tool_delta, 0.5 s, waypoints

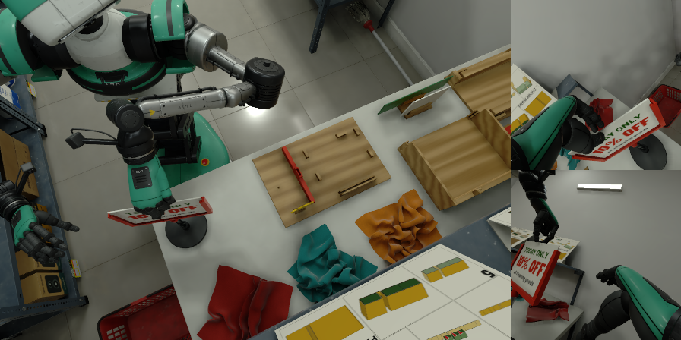R -468 747 82, 78 52 -35, 31 -80 -52, 96, tips 15 -12 123, 21 106 124, 4 106 125, -13 107 122, -28 104 102. L -220 642 146, 4 100 -6, -16 7 98, 5, tips 15 -34 125, 24 -54 126, 6 -54 126, -10 -41 62, -21 -40 56. Base. Camera 1791, 0 94 33, 100 0 0

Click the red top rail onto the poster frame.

R500500500t500500500i500500500m500500500r500500500 L382529471500503530517t500509500i500488500m500487500r500501503l500501502 B500500500
